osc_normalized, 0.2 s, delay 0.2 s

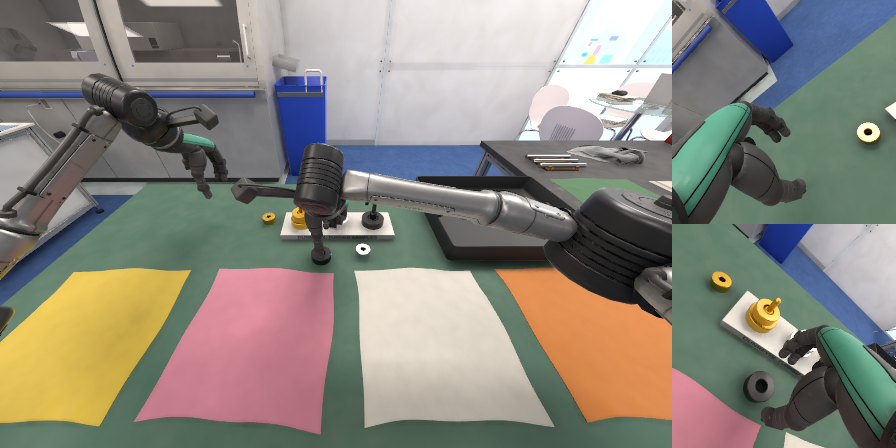R 525 31 69, 0 -1 -100, 100 -1 0, 64, tips 15 7 125, 23 87 126, 6 86 126, -10 40 66, -22 39 59. L 642 282 124, 0 0 -100, -100 1 0, 56, tips 16 -11 125, 23 -82 125, 6 -83 126, -10 -40 66, -21 -39 59. Base. Head 0 28. Camera 190 0 396, 75 0 -66, 0 -100 0

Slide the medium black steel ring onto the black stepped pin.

[0.002, 0.001, -0.089, 0.000, 0.000, 0.000, -0.34, 0.000, 0.000, 0.000, 0.000, 0.000, 0.000, 0.000, 0.000, 0.000, 0.000, 0.000, 0.000, 0.000, 0.000, 0.000, 0.000, 0.000, 0.000, 0.000, 0.000, 0.000, -0.18, 0.000, 0.000, 0.000, 0.000, 0.000, 0.000, 0.000, 0.000, 0.000, 0.000, 0.000, 0.000, 0.000, 0.000, 0.000, 0.000, 0.000, 0.000, 0.000, 0.000]
